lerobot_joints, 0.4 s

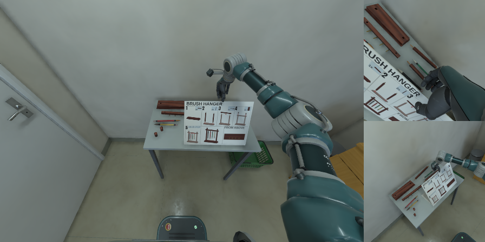R joints 79 32 -68 60 61 -81 18, 700 -228 298, -27 -13 -95, 96 6 -28, 37, tips 15 21 124, 21 73 125, 4 73 125, -12 73 122, -27 76 109. Torso joints 825. Base. Camera 133 -4 743, 65 1 -76, 1 -100 0
{"j1.pos": 78.8, "j2.pos": 32.5, "j3.pos": -68.3, "j4.pos": 59.7, "j5.pos": 61.1, "j6.pos": -80.9, "j7.pos": 17.8, "grip.pos": 38, "thumb_x.pos": 15.2, "thumb_y.pos": 20.8, "thumb_z.pos": 124.1, "index_x.pos": 21.0, "index_y.pos": 72.5, "index_z.pos": 125.3, "middle_x.pos": 4.1, "middle_y.pos": 72.6, "middle_z.pos": 125.2, "ring_x.pos": -12.4, "ring_y.pos": 73.4, "ring_z.pos": 121.7, "little_x.pos": -27.3, "little_y.pos": 75.8, "little_z.pos": 109.2, "t1.pos": 825.2, "forward.pos": 0.0, "left.pos": 0.0, "turn_left.pos": 0.0}

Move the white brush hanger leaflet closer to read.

{"j1.pos": 76.7, "j2.pos": 32.0, "j3.pos": -69.9, "j4.pos": 59.1, "j5.pos": 61.3, "j6.pos": -77.3, "j7.pos": 18.4, "grip.pos": 38, "thumb_x.pos": 15.3, "thumb_y.pos": 20.5, "thumb_z.pos": 124.1, "index_x.pos": 20.9, "index_y.pos": 72.4, "index_z.pos": 125.4, "middle_x.pos": 4.1, "middle_y.pos": 72.7, "middle_z.pos": 125.2, "ring_x.pos": -12.5, "ring_y.pos": 73.0, "ring_z.pos": 121.8, "little_x.pos": -27.3, "little_y.pos": 75.7, "little_z.pos": 109.2, "t1.pos": 825.6, "forward.pos": 0.0, "left.pos": 0.0, "turn_left.pos": 0.0}
